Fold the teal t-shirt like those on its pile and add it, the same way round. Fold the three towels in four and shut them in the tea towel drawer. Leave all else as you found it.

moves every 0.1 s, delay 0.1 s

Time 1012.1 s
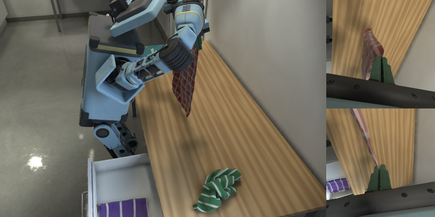C540 R545655541522597506593477527002e513623466 L523655614523597507593476528003e476624676

R481503494500502502500 L486503493499503503500
R477504492500502503500 L482504492499502504500
R479505492500502503500e494499492 L483505493499502504500
R485508495e495499493 L489509495
R491512497500501501500 L495512497499501501500
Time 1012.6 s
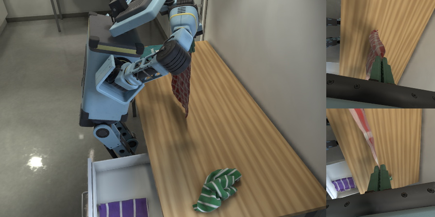C540 R535657538519598505595480524002e511623462 L516657611519598505595481524003e476624676

R500516500 L502516499
R508517502500500499500 L508517502500500499500
R514515503500500498500 L514515503501500497500
R518512504501500497500 L518512504501500497500
R520511505501500497500 L520510505501500497500
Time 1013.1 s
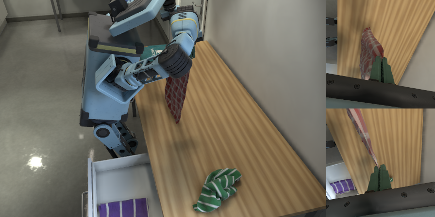C540 R538665538520598505595479524002e512625461 L520665611520598505595479524003e478627678

R521511505501500497500e506505504 L521510506501500497500
R521510506501500497500e504502504 L521510506501501497500
R520511505501500497500 L521512505501501497500
R519512505501500497500 L520513505501500497500
R519515505501500497500 L518515505501500497500
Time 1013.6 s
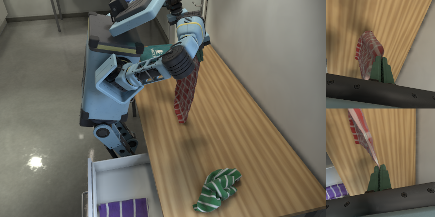C540 R549671541526596507594474523002e515628463 L531671614525597506594474523003e481631678

R518516505 L517515505500500497500
R517516505501500498500 L517515505500500497500
R517516505501500497500 L517516505501500498500e503504500
R517516504 L518515505501500498500e505505498
R517516504500500498500 L517515505501500497500e505508500
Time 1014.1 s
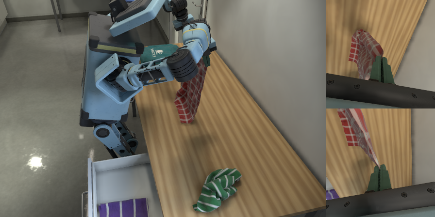C540 R559679543530595508592469523002e520632465 L540679616529595508593470523003e484635678

R517515505501500497500 L517516505
R517516505501500497500 L517516505500500498500
R516515504 L516514504500500497500
R510509503500500499500 L510509502501500498500
R503503501500500499500
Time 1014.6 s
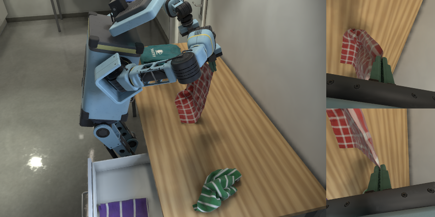C540 R568688545533594509591466523002e523637468 L549687618533594508591466522003e487640678

hold
hold
hold
hold
hold
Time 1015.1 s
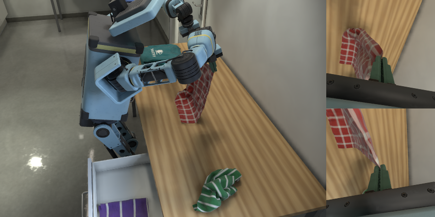C540 R568688545534594509591465523002e524637468 L549688618533594509591466522003e487640677

hold
hold
hold
hold
hold
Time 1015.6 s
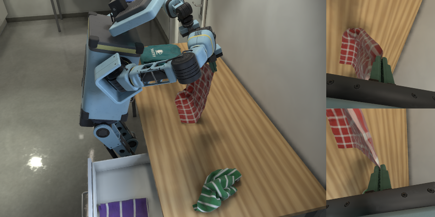C540 R568688545534594509591465523002e524637468 L549688618533594509591466522003e487640677

hold
hold
hold
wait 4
B500500495
B500499482
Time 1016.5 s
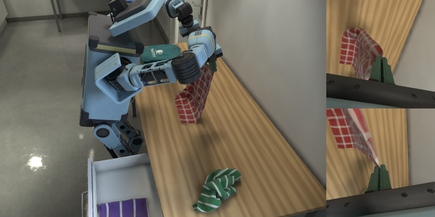C540 R568688545534594509591465523002e524637468 L549688618533594509591466522003e487640677

B500499464
B500498449
B500498441
B500498441
B500499448
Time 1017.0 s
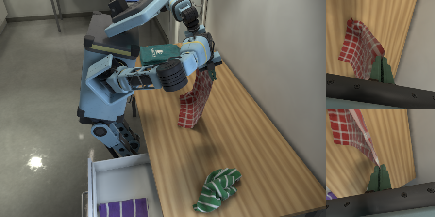C540 R563688523535594503593465508002e510637456 L557688598534594503594466507003e503640668

B500499462
B500499481
hold
hold
hold
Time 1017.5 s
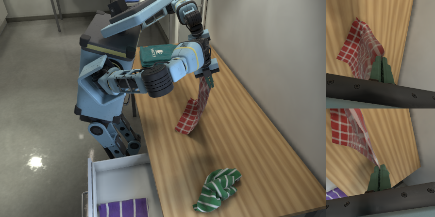C540 R559688511535594500594465499002e497637447 L560688586534594500594466498003e515640659

hold
L500500500
hold
hold
hold
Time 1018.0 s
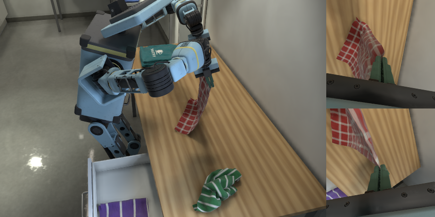C540 R559688511535594500594465499002e497637447 L560688586534594500594466498003e515640659

hold
hold
hold
hold
hold
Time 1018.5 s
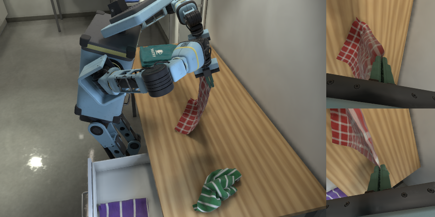C540 R559688511535594500594465499002e497637447 L560688586534594500594466498003e515640659

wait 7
R507506501500501499500 L510506501500501499500
R513512502500502498500 L520512502500502498500
R516516502500503498500 L524516502500503498500
R516515502500503498500 L524515502500503498500
R516515501500503498500 L523515502500503498500
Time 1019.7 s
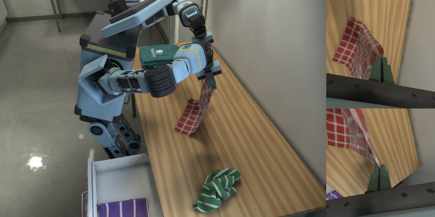C540 R563691511536593499593464497002e499639449 L565691587536593499593464497003e516643659

R515515502500503498500 L522515502499503498500
R515516503500503498500 L522516502499502497500
R514518503500502498500 L521518503500502497500
R512519503500502498500e508505509 L519519503500502498500
R511521503500502498500 L517520503500502498500
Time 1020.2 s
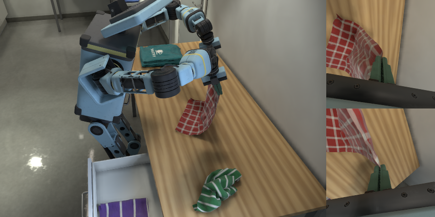C540 R572701512539592497591460492002e504643453 L579701588539592497591460492003e519650657

R511520504500502498500 L516521503500502498500
R511522504500502498500 L517522503500503497500
R511522503500502497500 L517522503
R511522504500502497500 L516521503500502498500e503510497
R510521504500502498500 L516521503500502497500e503509497
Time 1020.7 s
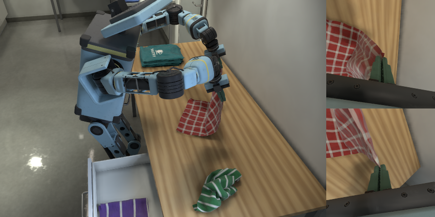C540 R578712514543590495590457489002e509648457 L588712589542590495590457489003e521657656

R510520503500502498500 L516520504499502497500
R506514502 L510514502
hold
hold
hold
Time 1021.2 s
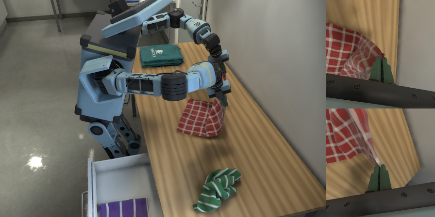C540 R582720515545589493588454487002e512652460 L594720590545589493588454487003e523661655

hold
hold
hold
hold
hold
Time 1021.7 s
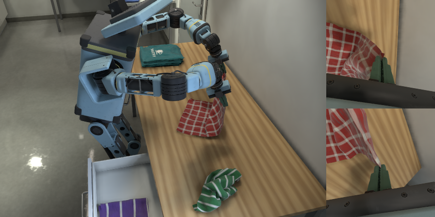C540 R582720515545589493588455487002e512652460 L594720590545589493588454487003e523661655

hold
hold
hold
hold
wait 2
R499510498500503499500 L506510499500503499500
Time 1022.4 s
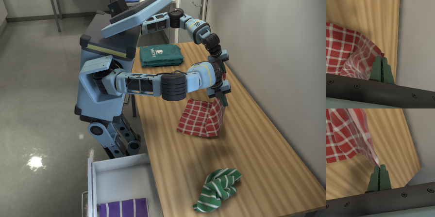C540 R582720515545589493588454486002e512652460 L594720590545589493588454487003e523661655

R497519496499506498500 L512519498500506498500
R496525496499507498500e504507505 L514525497500508498500
R496523497500507498500 L514523497500507498500
R495524497500506498500 L511524498500506498500
R494526497500505499500 L508526498500505498500
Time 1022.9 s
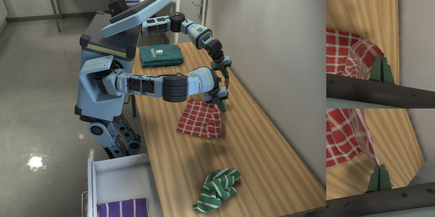C540 R580731513547588488585452477002e513655461 L600731588546588488585452478003e524667652

R494526497499504499500 L506526498500504498500
R493526498499503500500 L504525499500504499500
R489523501500503501500 L498523501500503501500
R485520503501502502500e502507502 L491520503501502502500
R480517505502501504500 L484517505501501504500
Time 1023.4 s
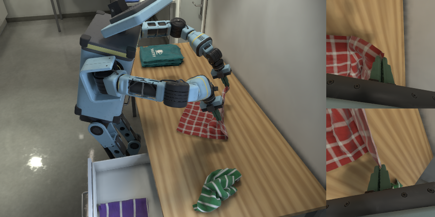C540 R576744513546587484583452472002e515663462 L601744588546588485583452472003e525675650

R478516506502500506500 L478516507502500506500
R477515507502500506500 L477515507502500506500
R477516507502500506500 L477517507502500506500
R477517507502500507500 L477518507502500507500e497501506
R478517506502500507500 L478517507502500507500
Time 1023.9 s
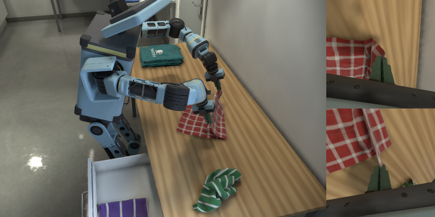C540 R565752516538592487587460471002e515667462 L591752591538592488587460470003e523677655

R478518507502500507500 L479517507502500507500
R479518506502500506500 L479517507502500507500
R487510504501500504500 L487511504
hold
R500500500 L500500500
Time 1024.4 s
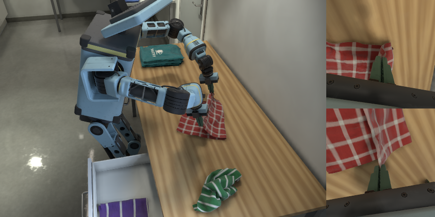C540 R555760520527596490591471469002e515671462 L580760595528596491590471469003e522679657

hold
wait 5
R492505502501500502500e501500502 L493504503501500503500
R484510505502500504500 L485509505501500505500
R480512506502500505500 L481512506501500505500
R481512506501500505500 L481512506502500505500
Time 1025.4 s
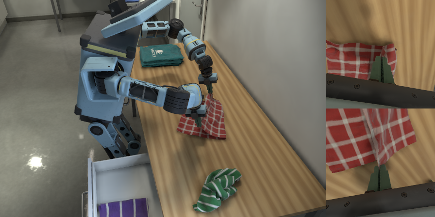C540 R552762521525597492591474469002e515672462 L577762596524597492591474469003e521679658

R481512506501500505500 L481512506502500505500
R480512506502500505500 L480512505501500505500
R480510506502500505500 L480511506501500505500
R480510506501500505500 L480510506502500506500
R480510507501500505500 L481510506502500505500
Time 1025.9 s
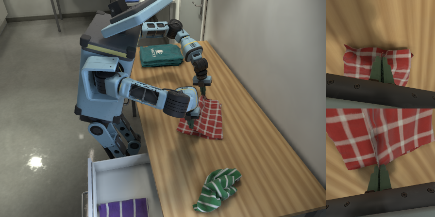C540 R541769524516599495593483468002e515677462 L567768599516599494593483468003e519682661

R481510506502500505500e500505503 L482510506501500505500
R489505503 L488506504
R496501501
hold
hold
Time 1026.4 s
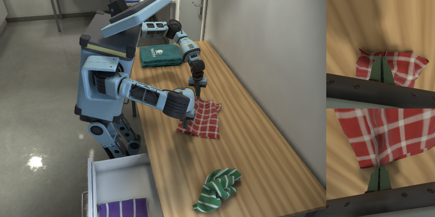C540 R534772527510599497594489468002e515679464 L560772602510599496594490468003e518683663

hold
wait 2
R495503501500501501500 L495503501501500501500
R488506503500501503500 L490507503501501502500
R485508504501501504500 L487509504501501503500
R485507504501501503500 L487508504501501503500
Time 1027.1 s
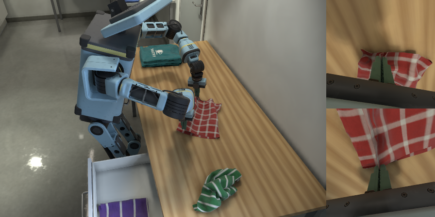C540 R532773528508600497594491467002e515680464 L558773602508600497594491467003e518683663

R485507504501501503500 L487507503502501504500
R485507504501501504500 L487507503502501504500
R485507504501501504500 L487507503501501504500
R486506503501501504500 L487506503501500504500
R491504502 L492504502
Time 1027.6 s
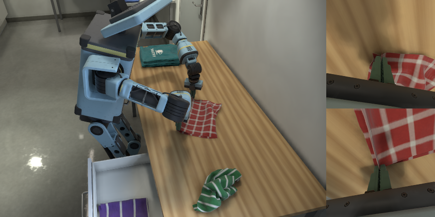C540 R524777530502600499594498465002e515684464 L551777604502600500594498465003e517685664

hold
L500500500
R500500500
hold
R501498500 L501498500
R509489498499499497500 L508489498499500498500e502491501
R518479495499498495500 L515479496498500495500
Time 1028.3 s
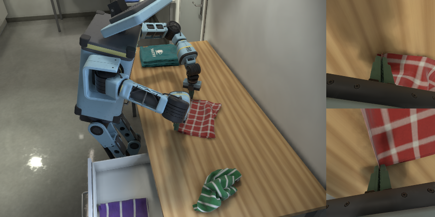C540 R522778531500600500594500465002e515685465 L549778605500600500594500466003e517685665

R522474494499498494500e501477495 L518474495498499494500
R522473494498498494500 L518473495498499494500
R522473494498499494500 L519473495498499494500
R522474494498500494500 L520474494498499494500
R522474493498500494500 L521473493498500494500
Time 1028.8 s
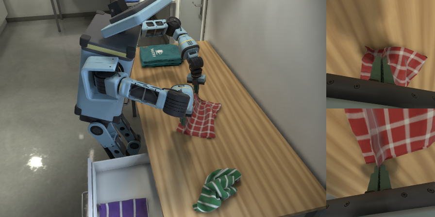C540 R532765527510599497594489468002e515675462 L558765602510599497594489467003e517679666

R522474493498500494500 L522474493498500494500
R522473493498500494500 L522474494498500494500
R522474494498500494500 L522474494498500493500
R523474494498500493500e498481498 L522473494498500493500
R523474493498500493500 L522473493498500494500
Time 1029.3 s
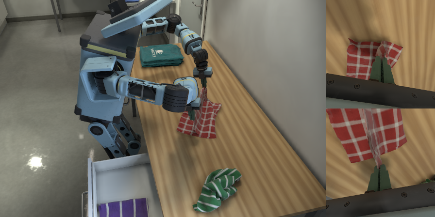C540 R544751524521597493592478469002e514666460 L570751598521597493592477468003e518673665

R523474493498500494500 L523473493498500494500e503487494
R523475493498500494500 L523475493498500493500
R525477493498500494500 L525477493498500493500
R526480492498500494500 L526481492498500494500
R528482491498500494500 L528482491498500494500
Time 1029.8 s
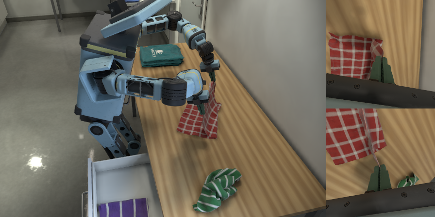C540 R557737519532594489589466470002e512658459 L582737594532594489589466469003e520668662

R530484490498500494500 L529483491499500494500
R530485491498500494500 L530484491499500493500
R530485491498500494500e500493503 L531484491498500493500
R530487491498500494500e501494504 L530488491498500494500
R529491491498500493500e502498504 L529491491498500494500
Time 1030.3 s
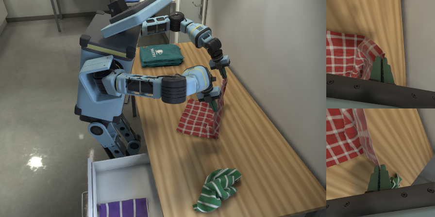C540 R572728514542590486585456471002e512655459 L598728589542589486585455471003e523666654

R527501492498500493500 L527501492498500494500
R525509493498500494500 L526508493498500493500
R523518493498500494500 L524518493498500493500
R521521494498500494500 L522520494498500493500
R512514496 L513514496
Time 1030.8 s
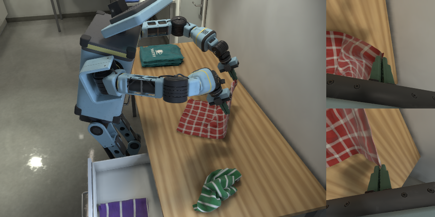C540 R586730509552584482579445473002e514658462 L612730584552584482579445473003e527671645

R504504499 L504504499
R500499500
hold
hold
hold
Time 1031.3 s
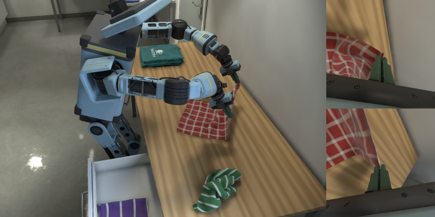C540 R590734508554582481578443474002e515660463 L615734583555582481577442473003e527674642

hold
hold
hold
hold
hold
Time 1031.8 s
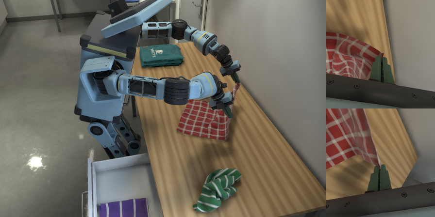C540 R590734508554582481578443474002e515660463 L615734583554582481577442473003e527674642

hold
hold
hold
hold
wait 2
R503492499500500498500 L503492499500500499500
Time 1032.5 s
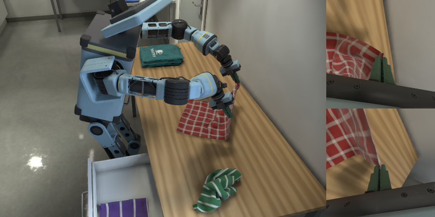C540 R590734508554582481578443474002e515660463 L615734583554582481577442473003e527674642

R506484497500500497500 L506484498499500497500
R508482496499500496500 L508481497499500497500
R509486496499500496500e499492501 L509486498499500497500
R512492496499500496500 L513492497499500496500
R515498495499500495500 L516498496499500495500
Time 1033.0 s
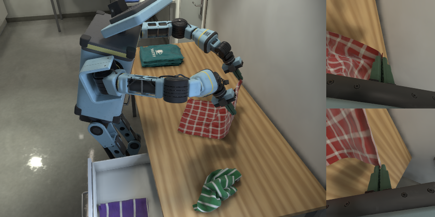C540 R593727506559578480574438474002e514658462 L619727582558579480575439474003e527672641

R517505495498500495500 L518504495498500494500
R519506494498500495500 L519506494498500494500
R519507495498500495500 L519506495499500494500
R517506494498500495500 L517506495499500495500
R510504496 L511504497499499496500
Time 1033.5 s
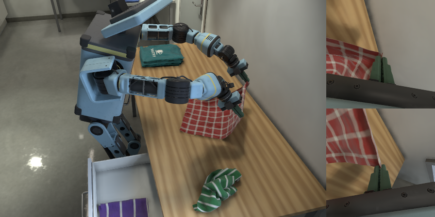C540 R603729503566572478568431477002e516661465 L628729579565573478568431476003e528676634

R503501499500500498500
hold
R499500500
hold
hold
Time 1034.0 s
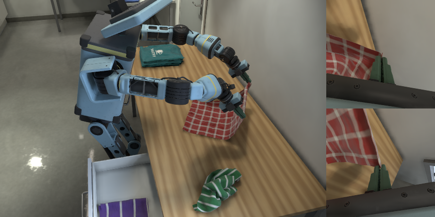C540 R604730503567570477567429477002e516662465 L630730578567571478567429477003e529677631

hold
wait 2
R501510500500498502500 L497510502500499502500
R502521501500497503500 L494520504500498503500
R499525502501497504500e502510504 L491525505501497504500
R496520503501497504500e501505502 L489520506501497504500
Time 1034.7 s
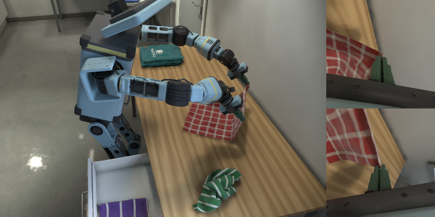C540 R605736503566573480569431479002e517665466 L628736579565573479570432478003e528679631

R488514505501498506500 L484515507501498505500
R481512507502499507500 L479513508502499507500
R478506508502500507500 L477506509502500508500e497491517
R475506508502500508500 L475506509502500508500
R475506508502500508500 L475507509502500508500
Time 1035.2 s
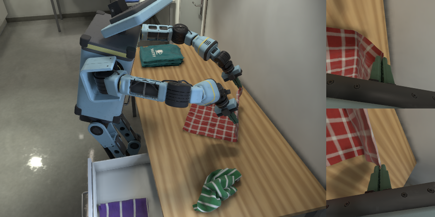C540 R596742507557580484577440478002e517666465 L618742583557580483577441478003e528679637

R475507508502501508500 L475509509502500508500
R475509508502501508500 L476509508502500508500
R475511508501501507500 L477510508502501508500
R476511507501501507500e500500500 L478510507502501507500
R477511507502501507500 L479511507501501507500
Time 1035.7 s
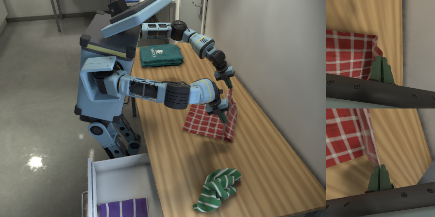C540 R583747512546588486584452475002e516666463 L605747588545588486584453475003e526677646

R477512507502501507500 L479513507501501507500
R477514507502501507500 L480514507502501507500
R478514507502501506500 L480515507502501507500
R478515507501500506500 L480515506502501506500
R478516506501500506500e501505502 L481516506502500506500
